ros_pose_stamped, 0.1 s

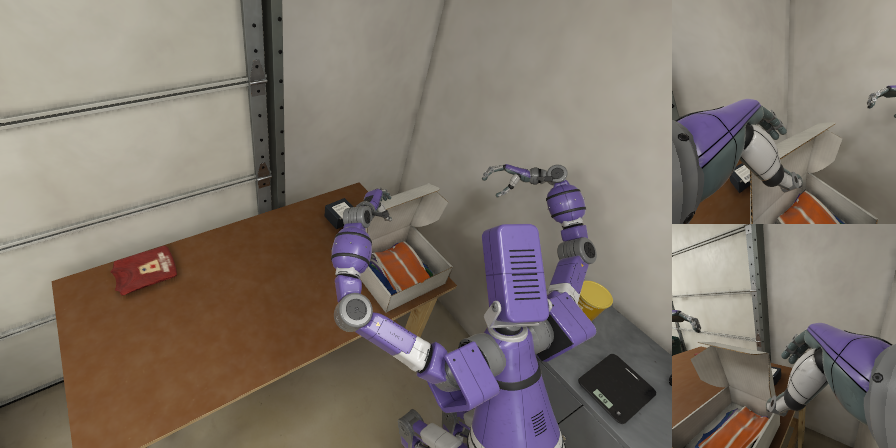R 572 -372 462, 14 69 -71, 91 19 37, 66, tips 15 6 124, 21 87 125, 4 87 125, -12 87 122. L 616 76 462, 1 -70 -71, -86 36 -37, 67, tips 15 -6 124, 21 -87 125, 4 -88 125, -13 -88 121. Base. Camera -196 767 1390, 61 -37 -70, -45 -89 8
right_pose: {position: {x: 0.5724, y: -0.3724, z: 0.4621}, orientation: {x: -0.534, y: -0.755, z: -0.350, w: 0.151}}
right_gripper: {position: 0.0662}
right_thumb: {thumb_x: 0.0146, thumb_y: 0.0061, thumb_z: 0.1244}
right_index: {index_x: 0.0208, index_y: 0.0874, index_z: 0.1252}
right_middle: {middle_x: 0.0042, middle_y: 0.0872, middle_z: 0.1254}
right_ring: {ring_x: -0.0123, ring_y: 0.0873, ring_z: 0.1220}
left_pose: {position: {x: 0.6164, y: 0.0756, z: 0.4621}, orientation: {x: 0.456, y: -0.805, z: 0.333, w: 0.181}}
left_gripper: {position: 0.0669}
left_thumb: {thumb_x: 0.0151, thumb_y: -0.0058, thumb_z: 0.1243}
left_index: {index_x: 0.0210, index_y: -0.0875, index_z: 0.1251}
left_middle: {middle_x: 0.0039, middle_y: -0.0878, middle_z: 0.1255}
left_ring: {ring_x: -0.0129, ring_y: -0.0884, ring_z: 0.1214}
base: {forward: 0.0000, left: 0.0000, turn_left: 0.000}

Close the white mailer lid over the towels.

right_pose: {position: {x: 0.5795, y: -0.3728, z: 0.4582}, orientation: {x: -0.534, y: -0.755, z: -0.348, w: 0.154}}
right_gripper: {position: 0.0664}
right_thumb: {thumb_x: 0.0146, thumb_y: 0.0059, thumb_z: 0.1244}
right_index: {index_x: 0.0208, index_y: 0.0867, index_z: 0.1252}
right_middle: {middle_x: 0.0042, middle_y: 0.0865, middle_z: 0.1255}
right_ring: {ring_x: -0.0123, ring_y: 0.0866, ring_z: 0.1221}
left_pose: {position: {x: 0.6234, y: 0.0748, z: 0.4584}, orientation: {x: 0.457, y: -0.805, z: 0.331, w: 0.184}}
left_thumb: {thumb_x: 0.0150, thumb_y: -0.0058, thumb_z: 0.1243}
left_index: {index_x: 0.0211, index_y: -0.0878, index_z: 0.1251}
left_middle: {middle_x: 0.0038, middle_y: -0.0884, middle_z: 0.1255}
left_ring: {ring_x: -0.0130, ring_y: -0.0882, ring_z: 0.1214}
base: {forward: 0.0389, left: -0.0100, turn_left: 0.077}
